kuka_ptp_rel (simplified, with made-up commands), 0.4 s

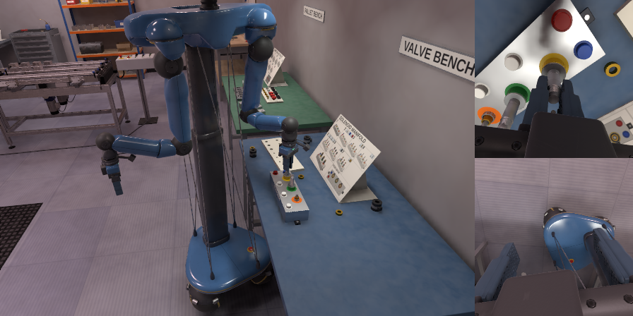R joints 97 -7 120 0 -113 0, 43 -513 153, 0 0 -100, -99 12 0, 94. L joints 4 -21 128 0 -106 -167, 296 232 129, 0 0 -100, -29 96 0, 17. Torso joints 845. Base. Camera 1294 -594 959, -75 41 -52, 50 87 -3

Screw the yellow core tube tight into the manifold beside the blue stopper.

L: PTP_REL {A1 -0.12, A2 0.06, A3 -0.06, A4 0.00, A5 -0.03, A6 -1.43}
L: GRIP(44.1)
